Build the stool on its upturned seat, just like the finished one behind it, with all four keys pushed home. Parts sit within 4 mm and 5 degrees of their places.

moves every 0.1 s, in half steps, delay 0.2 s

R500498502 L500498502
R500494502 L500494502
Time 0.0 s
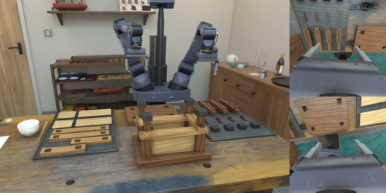C519 R486571572500600500401500490110e456506644 L588575550500600500401500490110e602512627

R500484502e500486498 L500484502e500486498
R500472502e500470498 L500472502e500470498
R500460502e500458498 L500460502e500460498
R500450502e500456500 L500450502e500458500
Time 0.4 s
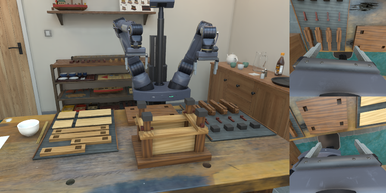C519 R486568572500600500401500490110e456503644 L588571550500600500401500490110e602509627

R500446502e500458500 L500446502e498458500
R500452502e500460500 L500452504e498460500
R500458502e500460498 L500458502e500460500
R502460502e500458498 L500460502e500460498
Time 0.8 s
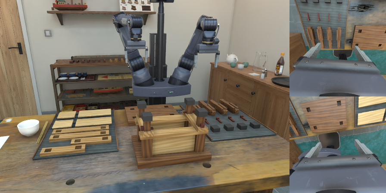C519 R486557572500600500401500490110e456494644 L588561550500600500401500490110e602500627

R500462502e502458498 L500460502e500460498
R500458502e502458500 L500458502e500460498
R500456504e500460500 L502458502e500460498
R500458504e500460498 L502458502e500460498
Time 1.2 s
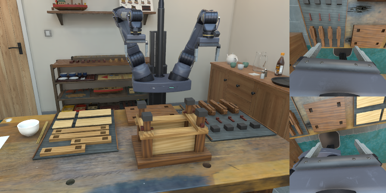C519 R486550572500600500401500490110e456487644 L588553550500600500401500490110e602493627

R500460502e500460498 L500458502e500460498
R502462502e500460498 L500462502e500460498
R500470502e500458498 L500470502e500460498
R500484502e500474498 L500484502e500474498
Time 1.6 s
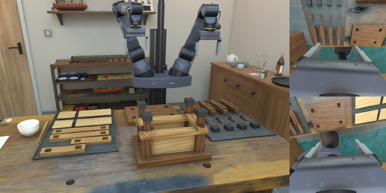C519 R486540572500600500401500490110e456476644 L588543550500600500401500490110e602482627

R500494502
hold
hold
hold
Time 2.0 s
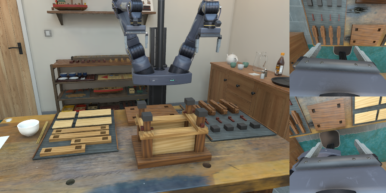C519 R486538572500600500401500490110e456473643 L588541549500600500401500490110e602479626

B500499500
B499491502
B497477506
B495462510
B494451512
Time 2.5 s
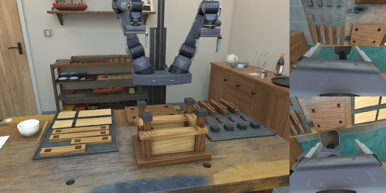C519 R485538571500600500401500489110e452473643 L587541550500600500401500489110e598479627

B493446513
B493442514
B493448513
B494454512
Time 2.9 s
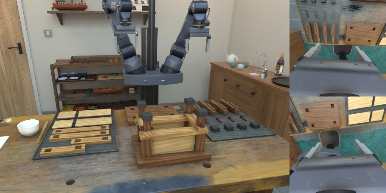C519 R466538570500600500401500486110e430473640 L568541552500600500401500486110e577479630

B496466509
B498480505
hold
hold
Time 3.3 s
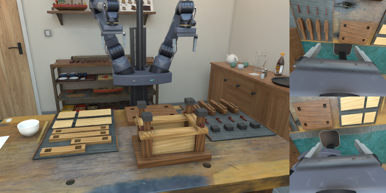C519 R451538569500600500402500483110e415473638 L554541554500600500402500483110e562479632

hold
L496498504
hold
hold
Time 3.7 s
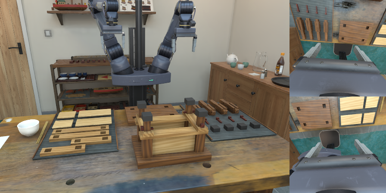C519 R452538568500600500402500482110e416473638 L555541554500600500402500482110e563479632

hold
hold
R496512500500508500493 L506512500496500500460
R488530495500518500500 L512528497490500501460
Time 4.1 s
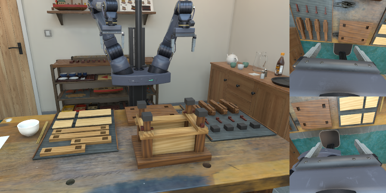C519 R451538568500600500402500483110e416473638 L554541554500600500402500483110e562479632

R481552489500532500500 L522546496482500501460
R475570484502544500500 L533564492474498502500
R469590480502556502500 L543584489466498501500
R468602478502562502500 L549596490462498501460
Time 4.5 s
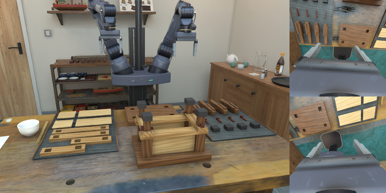C519 R448546566500600501400500500103e416473637 L558549553500600491402498483103e564478635

R466606477500562502500 L546600497460498501468
R465608479498564502500 L546602507462498499500
R465612481498566500500 L543602519464498497500
R467610481498564500500 L538598531466498495500
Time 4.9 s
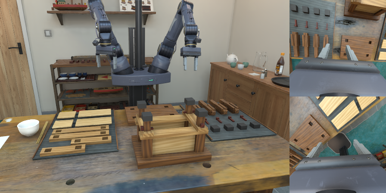C519 R440572560499600502414498551103e419475624 L569574551500592461402492482050e571478641

R467614482498564502500 L533594545470498494500
R469616484498562502500 L528590556473500492500
R471616486496560500500 L521584568477500490500
R473610488496558500500 L517576573481498489500
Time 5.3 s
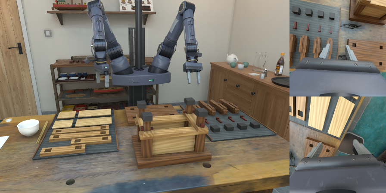C519 R434595557500600502443498582103e421480612 L576592559503582443402492483050e572479638

R479598492498546500500 L515572573483498487500
R486578495498528500500 L513566563487498489500
R492560497498514500500 L509562547492500493500
R498542500498506500500 L504556526494500496500
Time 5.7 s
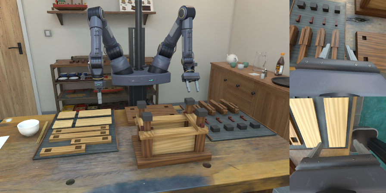C519 R428620554500600501480499598103e425493592 L580612576511573432402499483050e570491618

R500522502 L501550514
R500506502 L500536504
L500518502
hold
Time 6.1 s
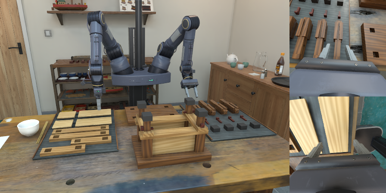C519 R428626554500600500482500598103e425497588 L580622580512571430401500483050e574504606

hold
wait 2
R500496502
hold
L500498502
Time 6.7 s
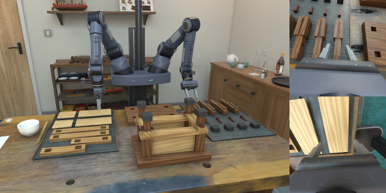C519 R428626554500600500482500598103e425497588 L580623579512571430402500483050e574505606

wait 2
L501512492
L501528484
L503540484
L501542490
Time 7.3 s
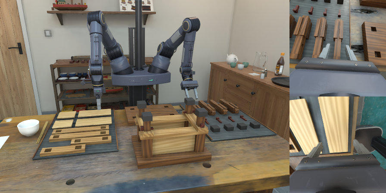C519 R428625554500600500482500598103e425497589 L580625578512571430401500483050e574508604

L500538496
L500532500
L500518502
L500506502
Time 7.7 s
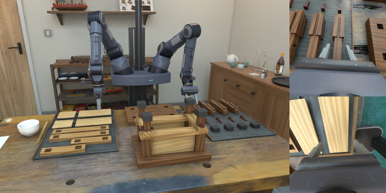C519 R428626554500600500482500598103e425497589 L581634576512571430402500483050e575517599

hold
L500498502500500500460
L500498502500500500460
L500498502500500500460
hold
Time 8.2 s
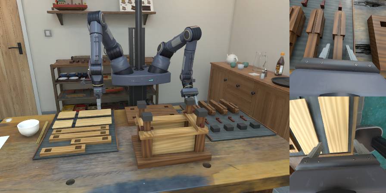C519 R428626554500600500482500598103e425497589 L581636576512571430402500483050e576518598

hold
L500500502500500500460
hold
hold
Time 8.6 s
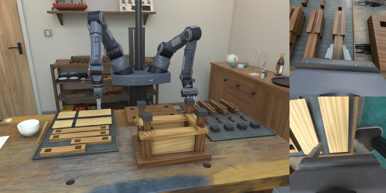C519 R428626554500600500482500598103e425497589 L581635576512571431402500483026e576518598

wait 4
L500482502
L498460500500502498500
L493434491500506494500
L483420485501514486500
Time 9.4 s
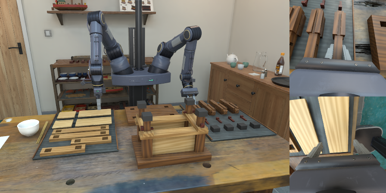C519 R428626554500600500482500598103e425497589 L581633576512571431401500483026e575514600

L468420470504526474500
L455426455507538464500
L448430448509542459500e391434530
L448434448509544457500
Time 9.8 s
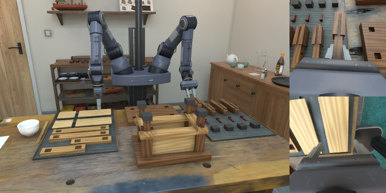C519 R428625554500600500482500598103e425497589 L577619572512571431401511494026e567500607

L446434446509546457500
L448436446509544457500
L446438448509544457500
L444442448507546456500
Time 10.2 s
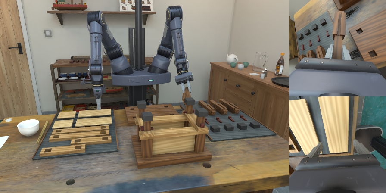C519 R428626554500600500482500598103e425497589 L566605560512573433413540528026e545486615

L445450452507544458500
L443456454507546458500
L441466459509546459500
L441474461509544461500
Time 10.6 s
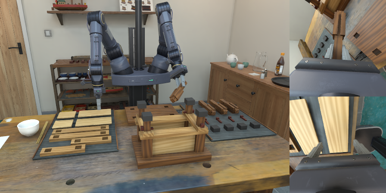C519 R428626554500600500482500598103e425497589 L552592548514574434450562560026e525482624

L437480463507546460500
L436488467505546460500
L434492469505546458500
L432496471507548458500
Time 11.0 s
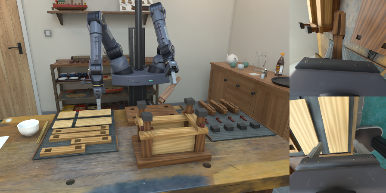C519 R428626554500600500482500598103e425497589 L539587539514575435494566575026e515484626

L432500475507546460500
L429502479507546460500
L425502482507546460500
L425504488505546460500
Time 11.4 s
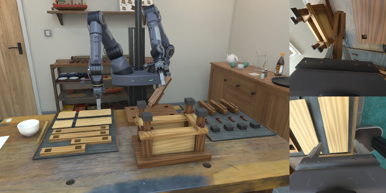C519 R428626554500600500482500598103e425497589 L524587532515574434541556572026e507488625

L422506494505546460500
L418508498503546460500
L416510502503548458500
L415512506505546458500
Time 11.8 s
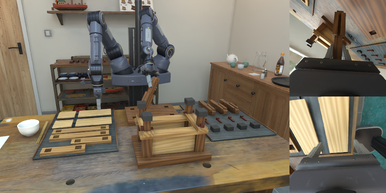C519 R428626554500600500482500598103e425497589 L506589530514573433578534553026e500492625

L421514506505542464500
L438518503502534472500
L460522503501522482500
L484522503501510492500
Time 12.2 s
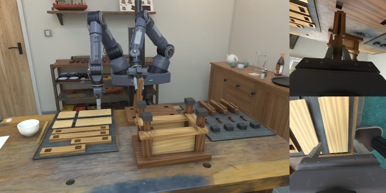C519 R428626554500600500482500598103e425497589 L489592530513571431597507525026e494496625

L498516504
L502508504
L502502502
L502500502
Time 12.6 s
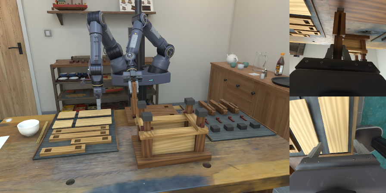C519 R428626554500600500482500598103e425497589 L485597530512571430598500517026e491499625

hold
hold
L502498502500500498500
hold
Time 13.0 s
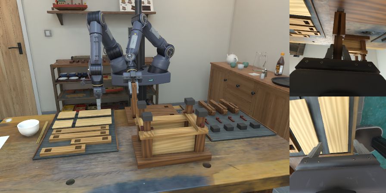C519 R428626554500600500482500598103e425497589 L485597530512571430598500518026e491499625

hold
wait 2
L502496504
hold
hold
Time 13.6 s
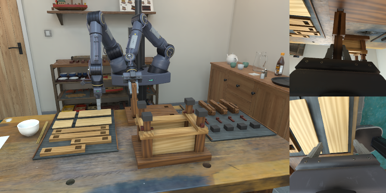C519 R428626554500600500482500598103e425497589 L485597530513571431598499517026e491499624

hold
L504506502
L506514500
L504516500
L502514502
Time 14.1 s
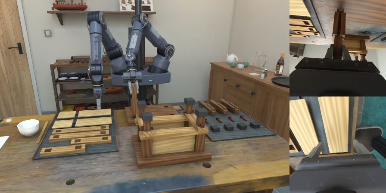C519 R428626554500600500482500598103e425497589 L485598530513571431598500518026e490501624

L502514504
L502516502
L502514502
L502512502
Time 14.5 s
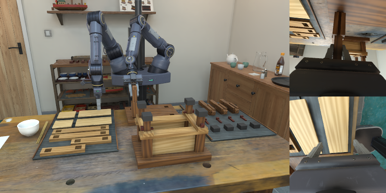C519 R428626554500600500482500598103e425497589 L485602530512571430598500517026e487504624

L502506504
L502502504
hold
hold
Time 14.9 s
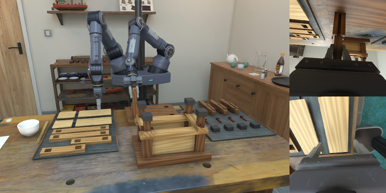C519 R428626554500600500482500598103e425497589 L485604530513570430598500518026e486505624

L502498502
hold
hold
hold
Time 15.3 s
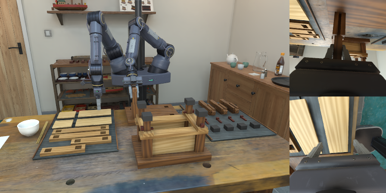C519 R428626554500600500482500598103e425497589 L485604530513571430598500518026e486505624

L502498502498500500514
hold
hold
L502498502500500500500
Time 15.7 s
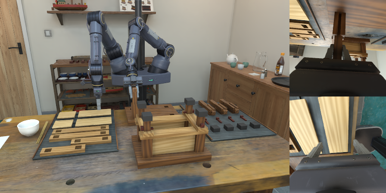C519 R428626554500600500482500598103e425497589 L485604530512570430598500518026e485505624

hold
hold
L500494506502500500510
L499484516506500500500
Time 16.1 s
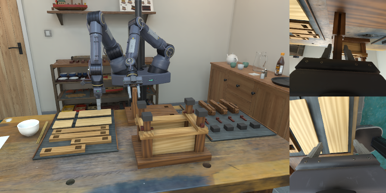C519 R428626554500600500482500598103e425497589 L485604530513570430598500518040e486505624

L498468526512500503500
L497450540520500503500
L498432548526498506500
L506418551529492512500
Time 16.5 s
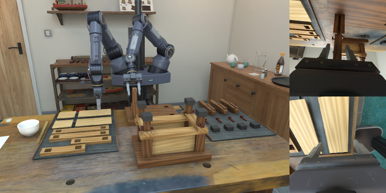C519 R428626554500600500482500598103e425497589 L484597535512577437598500518050e498495622

L522422550525482520500
L547446546510466529500
L563476541496454532500
L569486537489450533500
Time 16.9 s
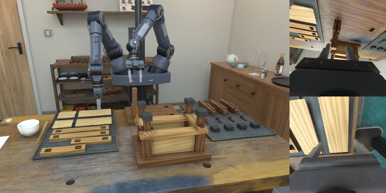C519 R428626554500600500482500598103e425497589 L489582545507586450594511532050e520482625

L573486538489450535500
L573488538489450535500e512474551
R502498502 L576490536489450535500e504478552
L574490534491450533500
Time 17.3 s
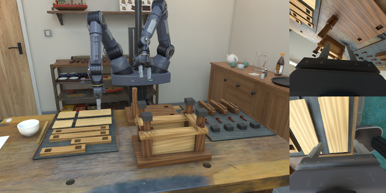C519 R428626554500600500482500598103e425497588 L505580553504584446570536562050e525476636

L576492534491450533500
L578494534489452535500
L578494532489452535500
L580496532489452537500
